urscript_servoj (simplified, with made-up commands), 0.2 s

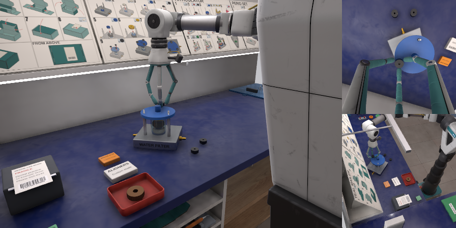R joints 83 36 -79 65 -99 93 126, 651 -210 143, 0 0 -100, 15 99 0, 32, tips 0 -22 199, 20 11 200, -19 12 200. Torso joints 451. Base. Camera -56 272 408, 75 -56 -35, -60 -80 -2
servoj([1.4399, 0.6305, -1.3777, 1.1358, -1.7235, 1.6222, 2.2067])
rq_move(208)
set_thumb([0.000, -0.022, 0.199])
set_index([0.020, 0.011, 0.200])
set_middle([-0.019, 0.012, 0.200])
set_torso([0.451])
set_base([0.000, 0.000, 0.0000])

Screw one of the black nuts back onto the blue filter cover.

servoj([1.4478, 0.6323, -1.3945, 1.1339, -1.7092, 1.6154, 1.5503])
rq_move(203)
set_thumb([0.000, -0.024, 0.199])
set_index([0.021, 0.012, 0.200])
set_middle([-0.021, 0.012, 0.200])
